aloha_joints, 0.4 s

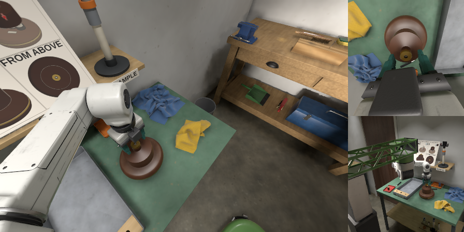R joints -67 83 102 100 -81 -80 133, 756 117 178, 0 0 -100, -22 98 0, 62. Torso joints 519. Base. Head -40 53. Camera 499 148 631, 46 -38 -80, -64 -77 0
[-1.170, 1.449, 1.778, 1.750, -1.413, -1.390, 2.313, 0.66, 0.519, 0.000, 0.000, 0.000, -0.699, 0.931]

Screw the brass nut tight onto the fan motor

[-1.295, 1.425, 1.634, 1.996, -1.413, -1.570, 2.216, 0.81, 0.520, 0.000, 0.000, 0.000, -0.698, 0.931]
